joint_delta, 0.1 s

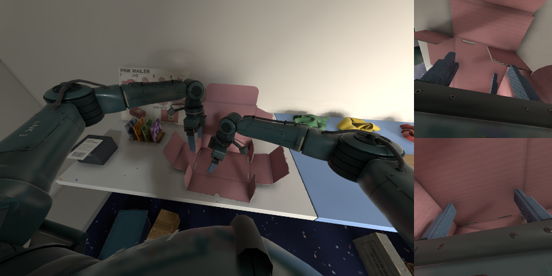R joints 80 6 -97 72 89 -66 -24, 487 78 25, 1 26 -97, -100 1 0, 100. L joints 90 32 -96 80 100 -88 -43, 506 155 102, -15 -6 -99, 99 -2 -15, 91. Torso joints 359. Base. Head 13 42. Camera 109 19 494, 72 17 -67, 23 -97 0

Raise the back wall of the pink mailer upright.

R555562495641443487671464 L487491494478508495488501 B500500500
